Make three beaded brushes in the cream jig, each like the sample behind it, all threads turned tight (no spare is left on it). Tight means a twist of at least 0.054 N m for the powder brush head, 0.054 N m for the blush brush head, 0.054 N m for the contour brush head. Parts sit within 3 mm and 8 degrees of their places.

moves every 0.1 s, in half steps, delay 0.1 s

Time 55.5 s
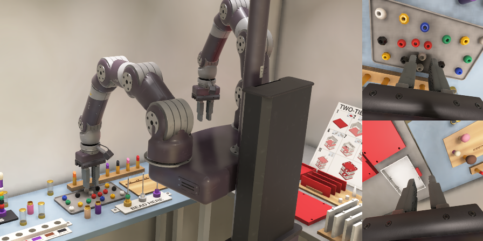C519 R526669738500600499407500462026e544558695 L427716682500600500426500433026e451602648

hold
hold
L502508498
L502516498
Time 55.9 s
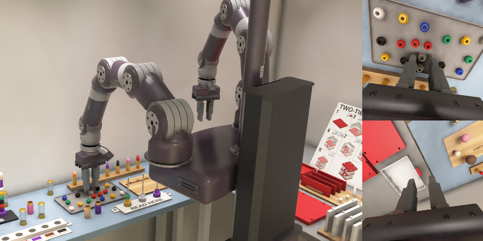C519 R526669738500600499407500462026e544558695 L427717682500600500426500433026e451602648

L502522498
L500524500
L500524498
L500518498
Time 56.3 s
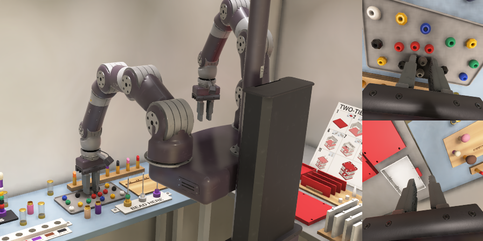C519 R526669738500600499407500462026e544558695 L427722683500600500426500433026e451607649

L500508498
hold
hold
L502498498500500500486
hold
